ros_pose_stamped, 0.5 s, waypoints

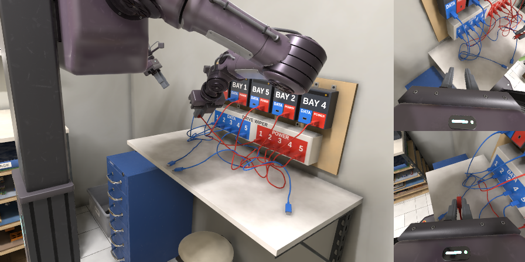R 416 60 185, 19 67 -71, 96 -27 0, 11. L 451 358 239, 44 -44 -79, -70 -71 0, 26. Base. Camera -198 -737 453, 58 75 -31, 80 -59 5
right_pose: {position: {x: 0.4158, y: 0.0604, z: 0.1846}, orientation: {x: -0.738, y: -0.559, z: -0.300, w: 0.229}}
right_gripper: {position: 0.0108}
left_pose: {position: {x: 0.4514, y: 0.3575, z: 0.2395}, orientation: {x: 0.874, y: -0.359, z: 0.302, w: 0.126}}
left_gripper: {position: 0.0264}
base: {forward: 0.0000, left: 0.0000, turn_left: 0.000}

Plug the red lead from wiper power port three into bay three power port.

right_pose: {position: {x: 0.4697, y: 0.1150, z: 0.2132}, orientation: {x: -0.863, y: -0.327, z: -0.361, w: 0.136}}
right_gripper: {position: 0.0000}
left_pose: {position: {x: 0.4515, y: 0.3575, z: 0.2394}, orientation: {x: 0.874, y: -0.359, z: 0.302, w: 0.126}}
